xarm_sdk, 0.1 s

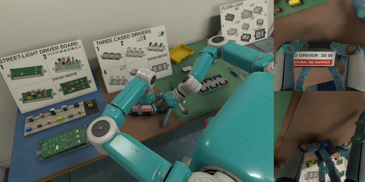R 403 -8 16, 42 50 -75, 45 61 66, 3, tips 0 -8 123, 93 0 111, 0 8 123, -93 0 111. L 446 37 35, 1 0 -100, -2 -100 0, 63, tips 0 38 122, 38 0 123, 0 -38 123, -39 0 123. Base. Camera 95 412 713, 51 -46 -73, -71 -70 -5
right.set_servo_cartesian([402.9, -8.2, 16.3, 139.0, 1.9, 141.8])
right.set_gripper_position(20)
right.move_thumb(0.0, -8.0, 123.5)
right.move_index(93.4, 0.0, 111.1)
right.move_middle(0.0, 8.5, 123.1)
right.move_ring(-93.4, 0.0, 111.0)
left.set_servo_cartesian([445.7, 36.8, 34.8, 179.9, -0.4, -0.9])
left.set_gripper_position(422)
left.move_thumb(0.0, 37.6, 122.3)
left.move_index(38.3, 0.0, 122.9)
left.move_middle(0.0, -38.4, 122.8)
left.move_ring(-38.9, 0.0, 122.7)
base.move(0.0, 0.0, 0.0)

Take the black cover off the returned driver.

right.set_servo_cartesian([403.8, -8.0, 12.4, 139.5, 1.8, 141.7])
right.set_gripper_position(19)
right.move_thumb(0.0, -7.9, 123.5)
right.move_index(96.6, 0.0, 107.9)
right.move_middle(0.0, 8.2, 123.8)
right.move_ring(-96.0, 0.0, 108.4)
left.set_servo_cartesian([446.1, 36.7, 37.1, 179.8, -0.4, -0.9])
left.set_gripper_position(324)
left.move_thumb(0.0, 3.1, 106.2)
left.move_index(-9.3, 0.0, 95.5)
left.move_middle(0.0, 8.5, 95.8)
left.move_ring(7.9, 0.0, 96.2)
base.move(-0.2, 0.0, 0.0)
